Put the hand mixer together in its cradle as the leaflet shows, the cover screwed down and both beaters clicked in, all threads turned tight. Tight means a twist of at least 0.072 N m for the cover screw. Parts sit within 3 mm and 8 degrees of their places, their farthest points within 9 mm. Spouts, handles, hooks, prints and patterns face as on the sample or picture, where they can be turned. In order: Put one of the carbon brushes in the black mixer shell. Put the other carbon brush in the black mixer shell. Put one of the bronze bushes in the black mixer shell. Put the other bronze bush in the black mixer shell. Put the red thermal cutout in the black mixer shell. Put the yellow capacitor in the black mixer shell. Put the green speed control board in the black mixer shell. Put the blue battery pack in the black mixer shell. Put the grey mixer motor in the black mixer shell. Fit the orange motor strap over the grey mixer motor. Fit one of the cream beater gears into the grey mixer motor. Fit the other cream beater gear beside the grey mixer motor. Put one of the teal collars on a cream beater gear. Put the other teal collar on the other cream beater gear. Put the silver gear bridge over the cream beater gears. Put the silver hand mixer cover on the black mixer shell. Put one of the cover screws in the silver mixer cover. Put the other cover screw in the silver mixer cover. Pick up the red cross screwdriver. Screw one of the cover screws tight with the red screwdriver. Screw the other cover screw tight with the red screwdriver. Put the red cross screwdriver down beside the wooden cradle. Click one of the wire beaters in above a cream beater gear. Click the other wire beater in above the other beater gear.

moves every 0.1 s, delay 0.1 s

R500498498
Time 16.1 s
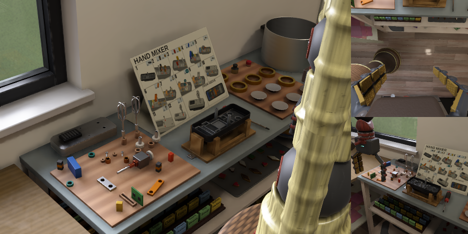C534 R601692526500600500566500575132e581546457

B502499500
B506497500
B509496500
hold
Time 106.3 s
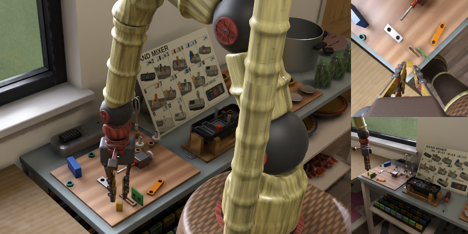C534 R470744510500600500600500500019e495576486

hold
hold
hold
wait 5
R501503500500501501515
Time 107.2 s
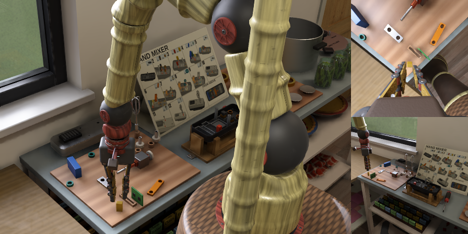C534 R470744510501600500600499500019e495576487

R502508500499503501500
R503511500499503500500
R502511501500502500500
R501509500
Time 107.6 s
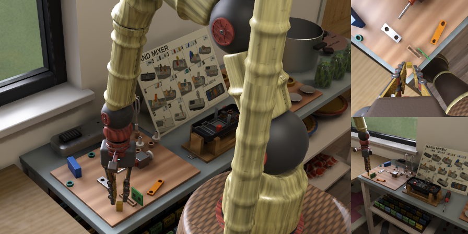C534 R470748510500600499600500496023e494580489

R501507499
hold
R501500500
hold
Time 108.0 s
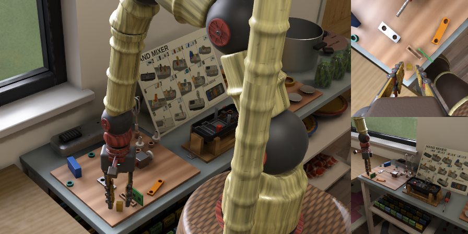C534 R470751510500600500600500496034e493582490

hold
R501498500500500500476
hold
hold
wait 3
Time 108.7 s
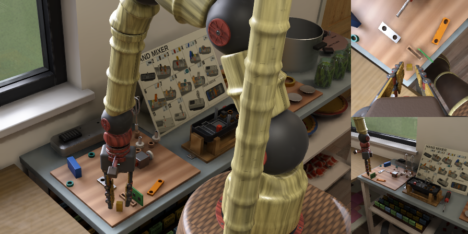C534 R470751510500600500600500496030e493582490

hold
hold
hold
hold
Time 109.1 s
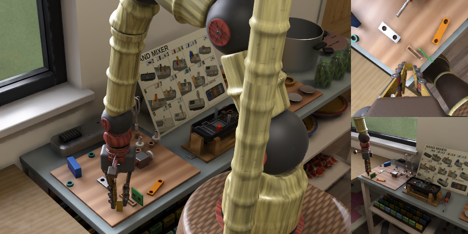C534 R470751510500600500600500496017e493582490

hold
hold
hold
hold
R501491500
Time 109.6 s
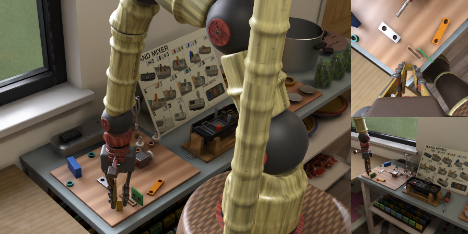C534 R470751510500600500600500496017e493582490

R502481501
R507470507500499501500
R513466515500496500500
R522471527500493500500
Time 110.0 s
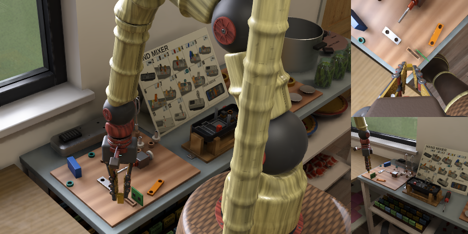C534 R472740513499600500600501499017e499573488

R529480538500491500500
R534487544500489499500
R534489544500489499500
R534489543500489499500
